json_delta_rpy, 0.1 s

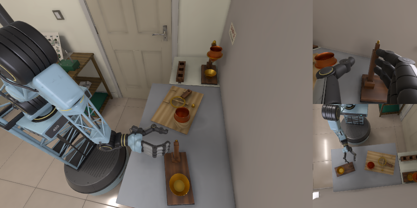R 746 88 200, 91 40 -10, 41 -91 6, 57, tips 0 -41 176, 30 39 178, 0 39 178, -30 39 178. Base. Camera 881 -202 846, -30 57 -76, 92 37 -9

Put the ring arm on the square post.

{"arm": {"position": {"x": -5.8, "y": 22.2, "z": 0.5}, "rotation": {"roll": -1.8, "pitch": 2.8, "yaw": 1.6}}}
